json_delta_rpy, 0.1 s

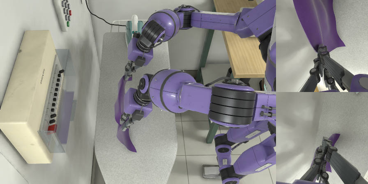R 613 -130 1115, 42 0 -91, -91 0 -42, 0. L 625 97 1086, 42 0 -91, -91 0 -42, 0. Camera 568 683 2072, 0 -59 -81, -100 1 -1

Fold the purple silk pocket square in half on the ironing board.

{"right": {"position": {"x": 8.3, "y": -0.5, "z": 8.9}, "rotation": {"roll": 0.2, "pitch": 0.3, "yaw": 0.0}}, "left": {"position": {"x": 8.1, "y": -0.3, "z": 8.0}, "rotation": {"roll": 0.0, "pitch": 0.3, "yaw": 0.0}}}
